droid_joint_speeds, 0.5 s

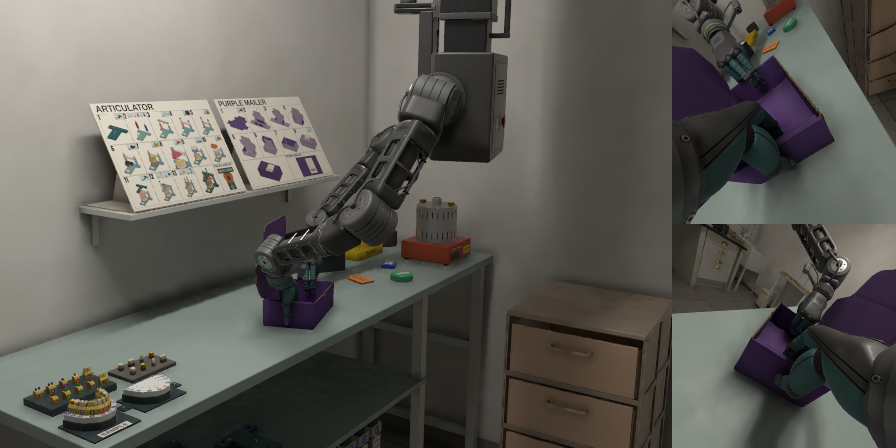R joints 58 25 -110 70 -36 28 81, 439 -10 46, -2 22 -98, -7 97 22, 3, tips 18 42 121, 25 59 125, 9 60 125, -10 43 55. L joints 16 38 -45 82 -106 55 109, 425 197 24, 0 7 -100, -9 99 7, 3, tips 16 -27 126, 20 -45 115, 5 -46 117, -10 -45 114. Torso joints 589. Base. Camera -300 1972 671, 31 -93 -20, -95 -32 0

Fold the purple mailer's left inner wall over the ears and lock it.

[0.00, 0.00, 0.00, 0.01, 0.00, 0.00, 0.00, 1.00, 0.000, 0.000, 0.000, 0.000, 0.000, 0.000, 0.000, 0.000, 0.000, 0.000, 0.000, 0.000, 0.06, -0.02, -0.12, 0.05, -0.31, 0.04, 0.28, 1.00, 0.000, 0.000, 0.000, 0.000, 0.000, 0.000, 0.000, 0.000, 0.000, 0.000, 0.000, 0.000, 0.000, 0.000, 0.000, 0.000]
